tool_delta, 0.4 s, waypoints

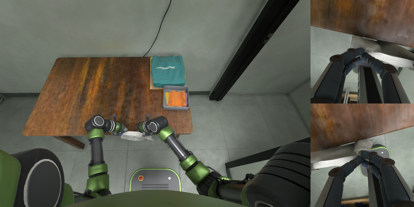R -60 870 288, -3 99 10, 99 4 -15, 0, tips 0 -7 146, 12 6 147, -12 4 147. L -216 870 289, 3 99 10, 99 -4 13, 0, tips 0 7 145, 12 -5 147, -12 -4 147. Base. Head 0 60. Camera 1005, 0 87 50, 100 0 0

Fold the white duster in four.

R536496526499505497500t500513494i500490496m500490496 L535504527501505503500t500488494i500509496m500510495 B500500500 E501500
